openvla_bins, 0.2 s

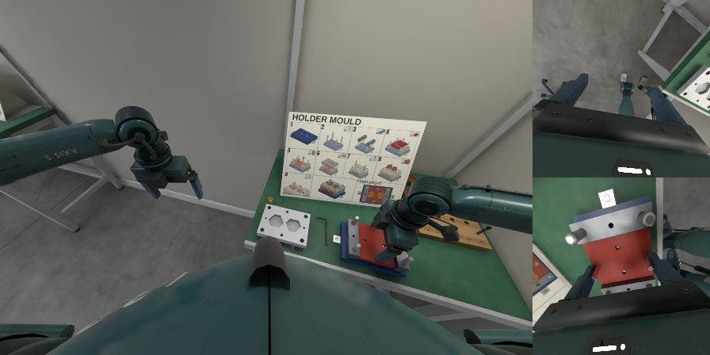R 316 177 501, -1 67 74, -28 71 -65, 92. L -243 45 489, 0 67 74, 100 1 -1, 110. Base. Camera 553, 0 -67 -74

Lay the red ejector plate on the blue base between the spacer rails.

128 131 131 128 128 128 190 128 128 128 128 128 128 255 128 128 128
